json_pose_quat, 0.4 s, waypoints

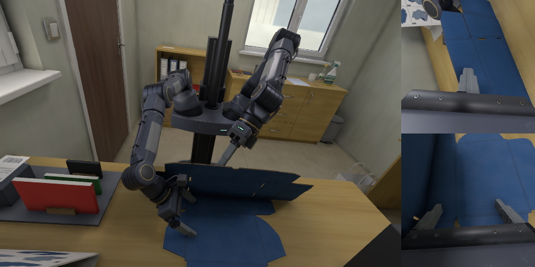R 684 -100 18, 0 71 -70, 100 0 0, 110. L 643 -33 210, 40 -48 -78, -69 40 -60, 0. Base. Camera 1059 -146 560, -85 8 -53, 2 99 12
{"right": {"position": [0.684, -0.100, 0.018], "rotation": [0.273, -0.652, -0.654, -0.270], "gripper": 0.110}, "left": {"position": [0.643, -0.033, 0.210], "rotation": [0.070, -0.440, 0.835, -0.323], "gripper": 0.000}, "base": [0.000, 0.000, 0.000]}

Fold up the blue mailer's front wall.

{"right": {"position": [0.683, -0.100, 0.014], "rotation": [0.269, -0.648, -0.660, -0.268]}, "left": {"position": [0.548, -0.033, 0.220], "rotation": [0.070, -0.436, 0.837, -0.324]}, "base": [0.000, 0.000, 0.001]}
